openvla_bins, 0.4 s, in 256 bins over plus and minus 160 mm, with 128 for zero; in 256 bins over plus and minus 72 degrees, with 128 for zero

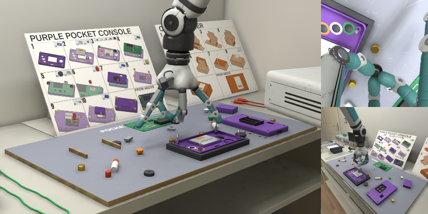R 38 36 1300, -3 97 25, -27 -25 93, 10, tips 0 -13 132, 104 -34 137, 8 10 132, -8 10 132, -105 -34 136. Base. Camera 424, 2 -97 -25

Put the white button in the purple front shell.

210 140 119 127 153 135 15 128 128 128 128 128 128 128 128 128 128 128 128 128 128 128 128 128 128
